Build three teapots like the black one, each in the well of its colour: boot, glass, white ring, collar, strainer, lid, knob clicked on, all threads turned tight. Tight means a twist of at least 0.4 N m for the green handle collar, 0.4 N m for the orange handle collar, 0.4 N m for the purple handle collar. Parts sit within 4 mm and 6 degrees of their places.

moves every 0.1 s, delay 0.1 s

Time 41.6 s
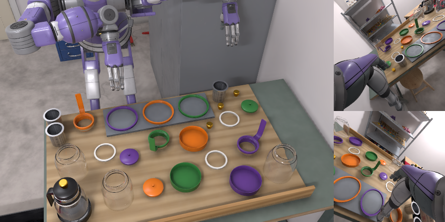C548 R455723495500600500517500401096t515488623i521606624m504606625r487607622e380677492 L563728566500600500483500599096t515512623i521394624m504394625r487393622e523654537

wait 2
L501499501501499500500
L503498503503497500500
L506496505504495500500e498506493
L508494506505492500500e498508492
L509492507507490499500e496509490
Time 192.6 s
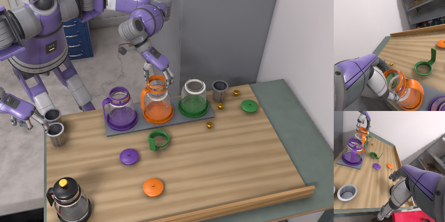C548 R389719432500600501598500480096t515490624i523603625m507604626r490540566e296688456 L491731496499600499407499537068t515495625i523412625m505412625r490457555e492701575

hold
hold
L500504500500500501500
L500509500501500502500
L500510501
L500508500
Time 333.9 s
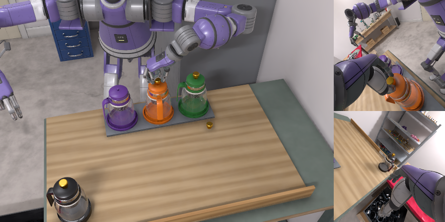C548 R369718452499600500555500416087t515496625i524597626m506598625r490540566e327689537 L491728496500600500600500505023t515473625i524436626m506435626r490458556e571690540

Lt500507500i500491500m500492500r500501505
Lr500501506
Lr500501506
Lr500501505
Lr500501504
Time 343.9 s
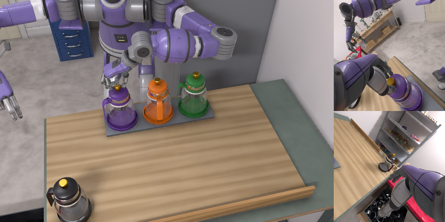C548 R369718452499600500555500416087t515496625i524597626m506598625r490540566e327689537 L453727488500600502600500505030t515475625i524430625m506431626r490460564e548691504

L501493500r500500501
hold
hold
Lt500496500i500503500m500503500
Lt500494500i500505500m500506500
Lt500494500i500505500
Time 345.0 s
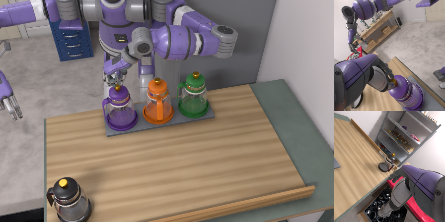C548 R369718452499600500555500416087t515496625i524597626m506598625r490540566e327689537 L454724488500600500600500505008t515465625i524441626m506443626r490460566e548690504

Lt500494500i500506500m500506500
Lt500496499m500502499
Lt501485494i498507497m500507496r500500499
L500503500t503468484i496515493m499515491r500500497
L500506500499500500500t505464480i496518491m498518490
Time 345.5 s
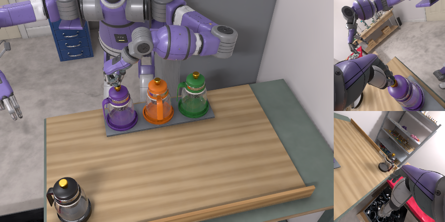C548 R369718452499600500555500416087t515496625i524597626m506598625r490540566e327689537 L453724487500600500600500505000t515456624i523448625m506449625r490460566e548690504

L500509500t504473486i497514494m499513493r500500497
L501512499t502483491i500509496m500507496r500500497
L501515499t503480490i500511495m499508495
L501518499t506463476i497520490m499517489r500500497
L502518500t508456467i493523487m500521485
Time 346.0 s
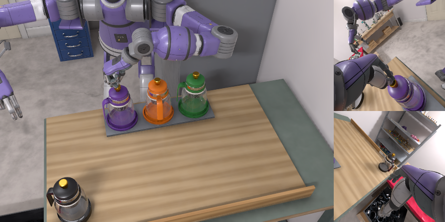C548 R369718452499600500555500416087t515496625i524597626m506598625r490540566e327689537 L453725487498600498600502506000t514452622i524450624m503453623r490460561e548691504

Lt509460469m500519486r500499497
L504511499t508462470
L504506500i494519489r500499498
L504501500t508467473m499511492r500499498
L503497500r500499499
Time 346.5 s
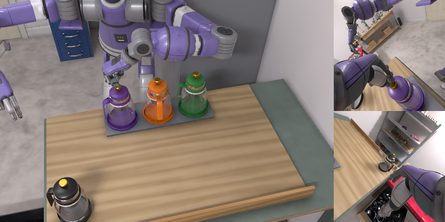C548 R369718452499600500555500416087t515496625i524597626m506598625r490540566e327689537 L453725487499600499600501505000t515444619i523453623m505460618r490458557e548691504

L501496500r500499499
L500498500i495519489
Lt507473480i496516492m498508494r500499498
Lt505479486i498512495m499504497r500499498
Lt504483488i499511496m499501498
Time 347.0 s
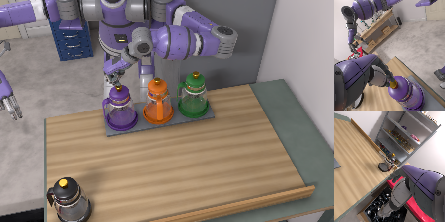C548 R369718452499600500555500416087t515496625i524597626m506598625r490540566e327689537 L453724487500600499600500505000t514444619i522452624m505460618r490457555e548690504

Lt504494495i503505499m499493502r500501502
Lt502516503i505489503m500480505r500501506
Lt498533506i501480504m500473506r500502507
Lt499534506i503479504m499472506r500501505
Lt498525505i501486502r500501506
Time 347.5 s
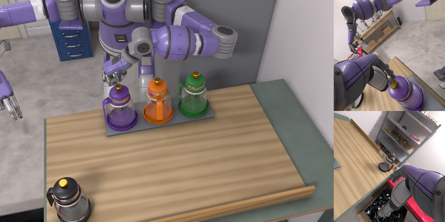C548 R369718452499600500555500416087t515496625i524597626m506598625r490540566e327689537 L453724487500600499600500505010t516463623i527439628m505439622r490458560e548690504

Lt499508501i499494500m500494501r500501505
Li497499498
Lt500499500m501501501
hold
L500501500i499500499m501501501
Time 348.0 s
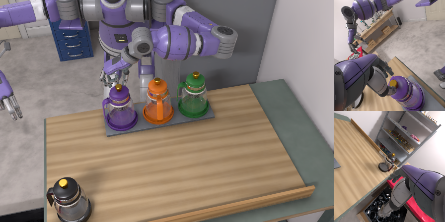C548 R369718452499600500555500416087t515496625i524597626m506598625r490540566e327689537 L453724487500600499600500505033t515478625i525430627m505428624r490460566e548690504

L500508500m501501501
L500514500501500500500t500499500
L500510500m500501500
Li499500499m500501500
L500500500m500501500
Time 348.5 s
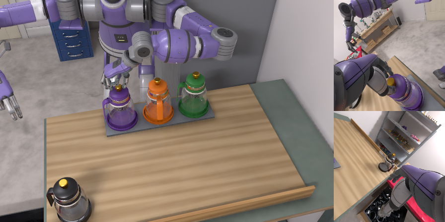C548 R369718452499600500555500416087t515496625i524597626m506598625r490540566e327689537 L453728487500600500600500505032t515477625i525431626m506429625r490460566e548693504

hold
Lt500496500i500502500m500502500
Lt500494499i500504500m500505500
hold
Lt500495500i500504500m500505500
Lt500502500i500504500m500502500
Li500504500m500499500
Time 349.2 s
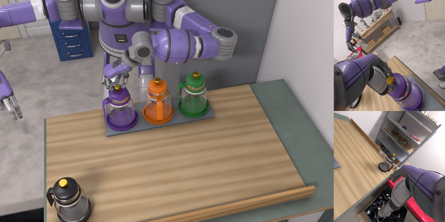C548 R369718452499600500555500416087t515496625i524597626m506598625r490540566e327689537 L453728487500600500600500505022t515472624i524435625m506435625r490460566e548693504

Lt500497499i500499500m500502499
Lt501490498i500500499m500504499r500500498
Lt501493499i500499500m500503499r500500497
L500497500i499502500r500500497
L501495500t500495499m500503499r500500497
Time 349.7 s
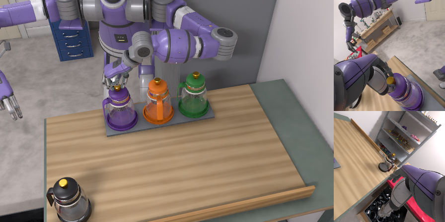C548 R369718452499600500555500416087t515496625i524597626m506598625r490540566e327689537 L453728487500600500600500505020t515471624i524435625m506435625r490459564e548693504

Lm500504499r500500497
L500499500
Lr500499498
Lr500499498
Lt500494499i500503499
